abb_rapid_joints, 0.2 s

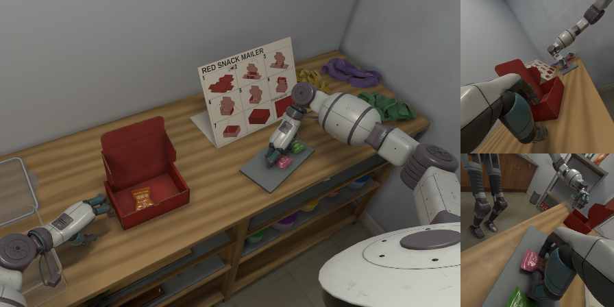R joints 84 53 -63 70 109 -88 -94, 729 -401 12, 0 0 -100, -26 97 0, 22, tips 24 29 134, 25 88 135, 9 55 93. L joints 68 63 -53 98 127 -39 -66, 724 242 86, 22 -45 -86, -38 77 -51, 57, tips 22 -19 153, 30 -97 154, 6 -97 154. Torso joints 461. Base. Camera 115 306 1034, 52 -41 -75, -53 -84 10
T_ROB_R: MoveAbsJ [84.3,52.8,-62.6,69.6,109.3,-88.0,-94.1], vmax, fine, tool0;
T_ROB_R: g_MoveTo 22.1;
T_ROB_R: Set_thumb [24.0,28.9,133.6];
T_ROB_R: Set_index [25.1,88.2,135.2];
T_ROB_R: Set_middle [8.6,54.5,92.6];
T_ROB_L: MoveAbsJ [67.7,62.7,-52.7,97.6,127.4,-39.0,-66.1], vmax, fine, tool0;
T_ROB_L: g_MoveTo 57.4;
T_ROB_L: Set_thumb [21.8,-18.8,152.8];
T_ROB_L: Set_index [29.9,-96.5,154.5];
T_ROB_L: Set_middle [5.6,-96.7,154.4];
Set_torso [461.4];
Set_base [0.0,0.0,0.0];

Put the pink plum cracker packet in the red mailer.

T_ROB_R: MoveAbsJ [84.0,52.7,-62.6,69.3,109.1,-87.8,-94.5], vmax, fine, tool0;
T_ROB_R: g_MoveTo 22.2;
T_ROB_R: Set_thumb [23.9,29.7,132.3];
T_ROB_R: Set_index [25.0,85.9,133.8];
T_ROB_R: Set_middle [8.6,54.0,89.1];
T_ROB_L: MoveAbsJ [67.8,62.7,-52.8,97.6,127.3,-39.0,-66.1], vmax, fine, tool0;
T_ROB_L: Set_thumb [21.6,-18.8,152.9];
T_ROB_L: Set_index [30.3,-97.2,154.3];
T_ROB_L: Set_middle [5.6,-96.5,154.3];
